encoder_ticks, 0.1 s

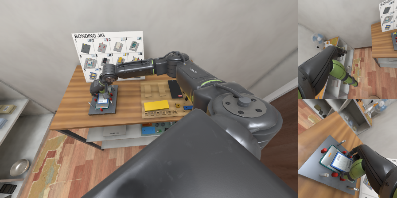R joints 69 30 -85 89 59 -47 4, 549 -43 49, 15 -9 -98, 54 84 0, 35, tips 15 12 124, 15 81 125, 6 45 63, -10 43 56, -22 42 51. L joints 126 70 -74 101 92 -105 31, 402 370 478, 0 0 -100, -100 0 0, 96, tips 15 12 123, 21 -106 124, 4 -106 125, -13 -107 122, -28 -104 102. Torso joints 424. Base. Head -37 56. Camera 80 -40 581, 44 -33 -83, -60 -80 0
2829,2388,1085,3056,2719,1509,2091,35,15,12,124,15,81,125,6,45,63,-10,43,56,-22,42,51,3478,2845,1212,3193,3100,852,2398,96,15,12,123,21,-106,124,4,-106,125,-13,-107,122,-28,-104,102,424,0,0,2048,1632,2688

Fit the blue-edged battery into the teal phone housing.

2827,2387,1084,3057,2715,1509,2095,20,16,24,123,16,70,124,6,45,63,-10,42,56,-21,42,51,3478,2845,1211,3192,3099,852,2398,96,15,12,123,21,-106,124,4,-106,125,-13,-107,122,-28,-104,102,424,0,0,2048,1633,2688
